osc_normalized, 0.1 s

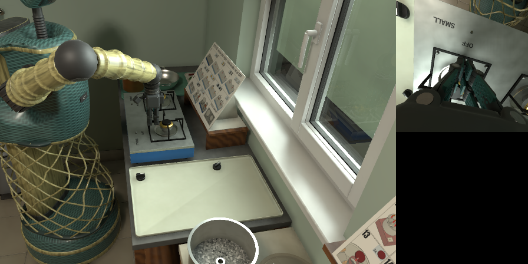R 531 -3 147, 1 0 -100, -44 90 0, 5. Base. Camera 982 -1243 1006, -16 81 -57, 97 23 5

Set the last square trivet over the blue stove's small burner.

[0.000, 0.000, 0.000, 0.000, 0.000, 0.000, 0.62, 0.000, 0.000, 0.000]
